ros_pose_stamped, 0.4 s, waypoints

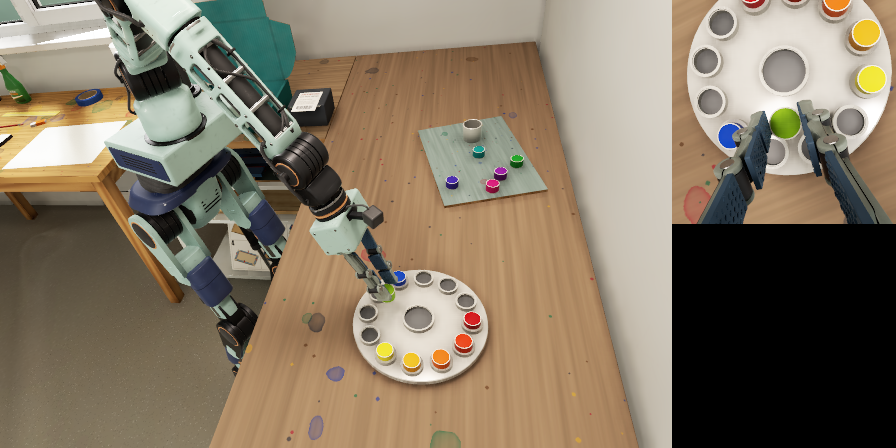R 623 -109 95, 38 7 -92, 18 -98 0, 28. Base. Camera 928 -554 745, -49 56 -67, 83 52 -17
pose: {position: {x: 0.6226, y: -0.1088, z: 0.0948}, orientation: {x: -0.977, y: -0.091, z: -0.194, w: 0.016}}
gripper: {position: 0.0283}
base: {forward: 0.0000, left: 0.0000, turn_left: 0.000}

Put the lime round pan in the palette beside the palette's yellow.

pose: {position: {x: 0.6204, y: -0.1752, z: 0.0769}, orientation: {x: -0.977, y: -0.083, z: -0.194, w: 0.015}}
gripper: {position: 0.0188}
